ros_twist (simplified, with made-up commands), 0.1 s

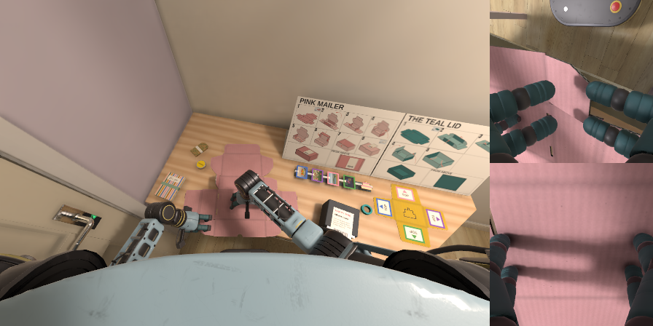R 355 -9 15, 1 0 -100, 0 100 0, 112, tips 19 -66 131, 19 67 130, -19 66 131, -19 -66 131. L 258 166 21, -1 -42 -91, 1 91 -42, 23, tips 19 19 108, 19 -21 109, -19 -21 109, -19 19 108. Base. Head 0 60. Camera 117 1 775, 50 0 -87, 0 -100 0

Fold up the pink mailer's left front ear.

right_twist: {linear: {x: 0.000, y: 0.000, z: 0.000}, angular: {x: 0.00, y: 0.00, z: 0.00}}
right_gripper: {position: 0.111}
right_thumb: {thumb_x: 0.000, thumb_y: 0.000, thumb_z: 0.000}
right_index: {index_x: 0.000, index_y: 0.000, index_z: 0.000}
right_middle: {middle_x: 0.000, middle_y: 0.000, middle_z: 0.000}
right_ring: {ring_x: 0.000, ring_y: 0.000, ring_z: 0.000}
left_twist: {linear: {x: 0.001, y: -0.003, z: -0.027}, angular: {x: 0.00, y: 0.00, z: 0.00}}
left_gripper: {position: 0.025}
left_thumb: {thumb_x: 0.000, thumb_y: 0.014, thumb_z: 0.000}
left_index: {index_x: 0.000, index_y: 0.000, index_z: 0.000}
left_middle: {middle_x: 0.000, middle_y: 0.000, middle_z: 0.000}
left_ring: {ring_x: 0.000, ring_y: 0.009, ring_z: -0.002}
cmd_vel: {linear: {x: 0.000, y: 0.000}, angular: {z: 0.00}}
head: {pan: 0.00, tilt: 0.00}
